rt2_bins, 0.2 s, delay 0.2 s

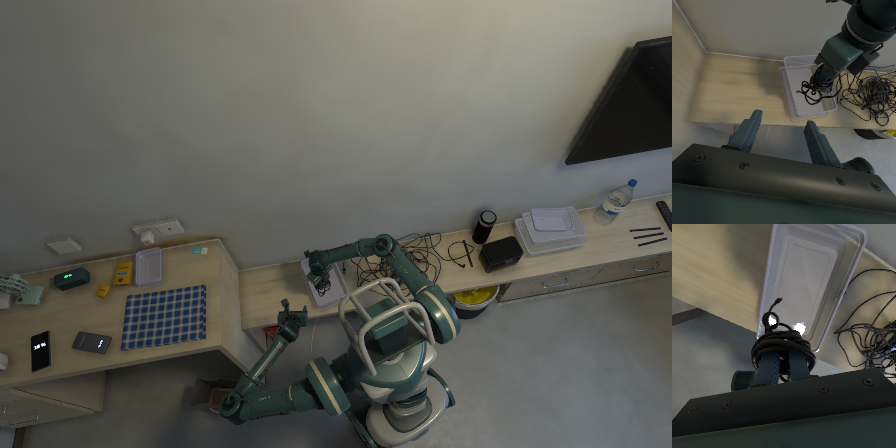R 514 -3 188, -1 -1 -100, 30 -95 0, 14. L 424 158 283, 58 -35 -74, -52 -86 0, 60. Base. Camera -240 236 1998, 46 -21 -86, -52 -85 -7

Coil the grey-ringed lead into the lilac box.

0 127 125 116 129 128 175 254 130 117 117 122 117 129 117 128 128 128
